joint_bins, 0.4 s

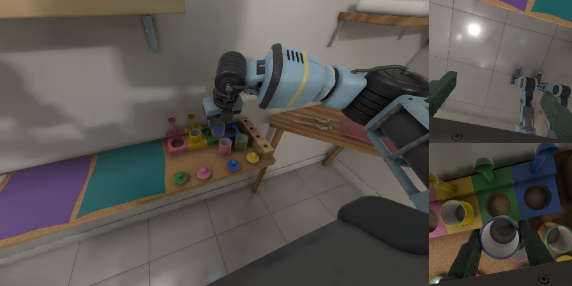R joints 129 39 -89 101 -104 84 -116, 604 -181 120, 35 0 -94, -2 -100 0, 48. L joints 29 113 30 128 122 -94 46, 354 352 239, 0 0 -100, 0 -100 0, 110. Torso joints 289. Base. Head -20 46. Camera 225 -28 441, 65 -24 -72, -35 -94 0

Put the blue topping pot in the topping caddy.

125 141 130 105 131 119 92 99 128 128 128 128 128 128 128 255 128 128 128 128 128 128
